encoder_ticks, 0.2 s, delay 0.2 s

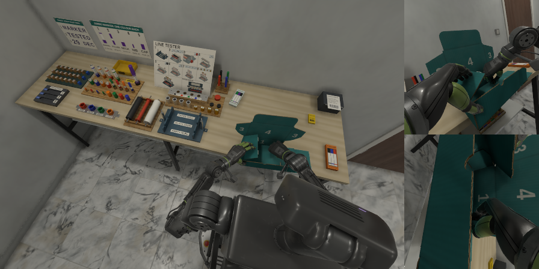R joints 26 26 -46 110 18 -65 -20, 489 -75 818, 46 -24 -85, 46 89 0, 0, tips 15 39 124, 19 50 123, 5 51 125, -12 50 122, -27 50 109. L joints -16 23 -10 129 52 -33 -8, 386 80 894, 38 -63 -68, -76 22 -62, 85, tips 14 3 124, 21 -96 125, 4 -97 125, -12 -97 122, -27 -94 107. Torso joints 414. Base. Camera -34 202 1783, 47 15 -87, 27 -96 -2
2345,2341,1529,3302,2258,1309,1826,0,15,39,124,19,50,123,5,51,125,-12,50,122,-27,50,109,1868,2308,1936,3521,2645,1676,1958,85,14,3,124,21,-96,125,4,-97,125,-12,-97,122,-27,-94,107,414,0,0,2048

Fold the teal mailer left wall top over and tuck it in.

2336,2341,1523,3282,2259,1319,1825,0,20,73,106,20,35,116,5,42,120,-12,45,120,-27,49,109,1940,2232,1888,3575,2369,1433,2027,81,14,-1,125,21,-96,125,4,-96,125,-12,-97,122,-27,-97,105,414,0,0,2048
